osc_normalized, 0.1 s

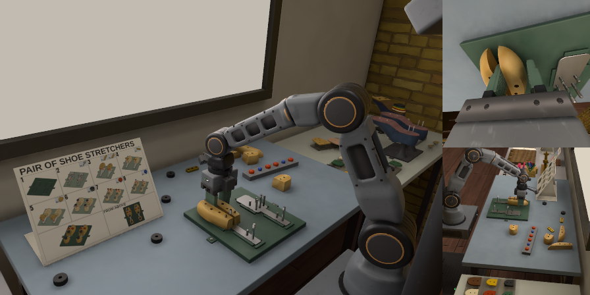R 490 129 46, 0 1 -100, -2 -100 -1, 39. Base. Camera -139 751 600, 65 -65 -40, -69 -73 5

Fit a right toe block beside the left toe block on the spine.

[0.002, 0.001, 0.114, -0.004, -0.006, 0.008, -0.18, 0.000, 0.000, 0.000]
